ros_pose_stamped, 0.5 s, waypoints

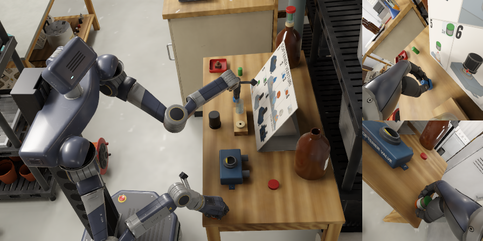R 506 -175 20, 0 0 -100, 95 31 0, 27, tips 15 24 124, 24 66 126, 6 67 125, -10 43 56, -22 42 51. L 561 445 44, 0 1 -100, -3 -100 -1, 7, tips 16 -36 125, 24 -57 125, 6 -57 126, -9 -40 59, -21 -40 54. Base. Camera 666 -978 1462, -18 65 -74, 98 13 -13
right_pose: {position: {x: 0.5056, y: -0.1746, z: 0.0200}, orientation: {x: 0.588, y: 0.809, z: 0.001, w: 0.001}}
right_gripper: {position: 0.0269}
right_thumb: {thumb_x: 0.0155, thumb_y: 0.0244, thumb_z: 0.1236}
right_index: {index_x: 0.0237, index_y: 0.0660, index_z: 0.1256}
right_middle: {middle_x: 0.0059, middle_y: 0.0667, middle_z: 0.1250}
right_ring: {ring_x: -0.0105, ring_y: 0.0433, ring_z: 0.0557}
right_little: {little_x: -0.0220, little_y: 0.0417, little_z: 0.0509}
left_pose: {position: {x: 0.5611, y: 0.4451, z: 0.0438}, orientation: {x: -1.000, y: 0.017, z: 0.001, w: 0.003}}
left_gripper: {position: 0.0065}
left_thumb: {thumb_x: 0.0160, thumb_y: -0.0357, thumb_z: 0.1247}
left_index: {index_x: 0.0239, index_y: -0.0572, index_z: 0.1252}
left_middle: {middle_x: 0.0064, middle_y: -0.0572, middle_z: 0.1259}
left_ring: {ring_x: -0.0094, ring_y: -0.0398, ring_z: 0.0586}
left_little: {little_x: -0.0211, little_y: -0.0397, little_z: 0.0536}
base: {forward: 0.0000, left: 0.0000, turn_left: 0.000}

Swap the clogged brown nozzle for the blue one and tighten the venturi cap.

right_pose: {position: {x: 0.5057, y: -0.1741, z: 0.0207}, orientation: {x: 0.588, y: 0.809, z: -0.001, w: 0.003}}
right_gripper: {position: 0.0120}
right_thumb: {thumb_x: 0.0168, thumb_y: 0.0382, thumb_z: 0.1200}
right_index: {index_x: 0.0222, index_y: 0.0571, index_z: 0.1239}
right_middle: {middle_x: 0.0059, middle_y: 0.0610, middle_z: 0.1231}
right_ring: {ring_x: -0.0107, ring_y: 0.0436, ring_z: 0.0554}
right_little: {little_x: -0.0215, little_y: 0.0415, little_z: 0.0514}
left_pose: {position: {x: 0.5410, y: 0.4201, z: 0.1219}, orientation: {x: -0.979, y: 0.202, z: -0.001, w: -0.001}}
left_gripper: {position: 0.0000}
left_thumb: {thumb_x: 0.0157, thumb_y: -0.0476, thumb_z: 0.1213}
left_index: {index_x: 0.0231, index_y: -0.0532, index_z: 0.1237}
left_middle: {middle_x: 0.0055, middle_y: -0.0500, middle_z: 0.1225}
left_ring: {ring_x: -0.0104, ring_y: -0.0416, ring_z: 0.0568}
left_little: {little_x: -0.0214, little_y: -0.0416, little_z: 0.0506}
base: {forward: 0.0001, left: 0.0003, turn_left: 0.000}
